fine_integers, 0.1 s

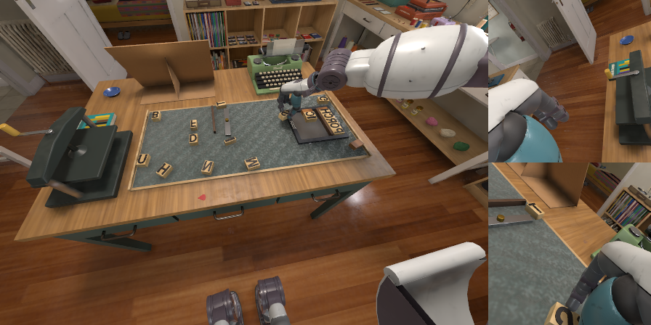R 732 -322 90, 1 1 -100, 94 35 1, 12, tips 22 37 153, 23 82 154, 9 55 79. L 370 563 395, 0 0 -100, -88 -48 0, 119, tips 22 14 152, 30 -130 154, 6 -130 154. Base. Camera 220 -16 563, 53 -12 -84, -23 -97 0
73190,-32170,8994,-17872,-25833,-149,1173,2158,3667,15291,2289,8210,15447,876,5549,7866,36955,56328,39498,-26992,16018,11,11900,2155,1356,15194,2990,-12963,15358,581,-13015,15447,0,0,0

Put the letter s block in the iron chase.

70774,-38563,8742,-20251,-23965,34,0,2236,4589,15014,2385,7253,15193,877,5551,7856,36941,56289,39536,-26984,16009,42,11900,2155,1352,15195,2990,-12963,15359,581,-13015,15447,10,-12,0
